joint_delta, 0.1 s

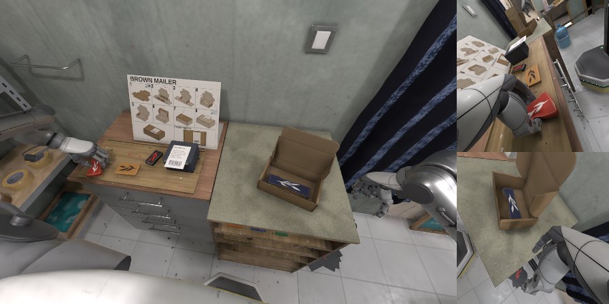R joints 13 54 -19 126 56 -91 13, 487 -343 976, -30 -17 -94, 80 50 -34, 42, tips 12 11 134, 16 91 135, 7 47 80, -11 43 71. L joints 22 83 -49 60 140 -68 -105, 428 685 898, 0 0 -100, -41 91 0, 35, tips 15 -27 133, 24 -78 135, 6 -78 135, -12 -77 132. Torso joints 846. Base. Head 15 50. Camera 129 22 1540, 62 17 -77, 26 -97 0

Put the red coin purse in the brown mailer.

R499500501501500500500501t500499500i500501500m500500500r500500500 L493537509544511504520482t500493499i500505499m500503500r500504500 B500500500
